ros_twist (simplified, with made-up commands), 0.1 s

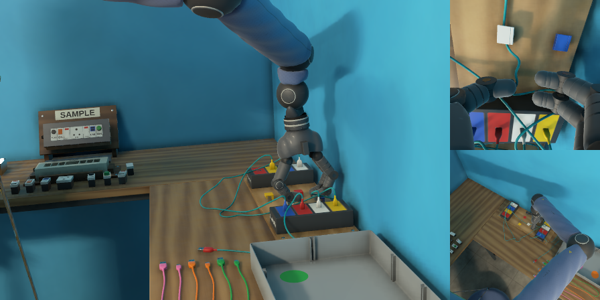R 868 -147 46, 9 -5 -99, 99 -6 9, 22, tips 0 -23 159, 15 22 160, -15 21 160. Base. Camera 340 -1481 537, 23 94 -24, 97 -25 -6

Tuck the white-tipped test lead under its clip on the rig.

twist: {linear: {x: -0.031, y: 0.025, z: 0.091}, angular: {x: 0.00, y: 0.00, z: 0.00}}
gripper: {position: 0.022}
thumb: {thumb_x: 0.000, thumb_y: 0.000, thumb_z: 0.000}
index: {index_x: 0.000, index_y: 0.000, index_z: 0.000}
middle: {middle_x: 0.000, middle_y: 0.000, middle_z: 0.000}
cmd_vel: {linear: {x: 0.000, y: 0.000}, angular: {z: 0.00}}
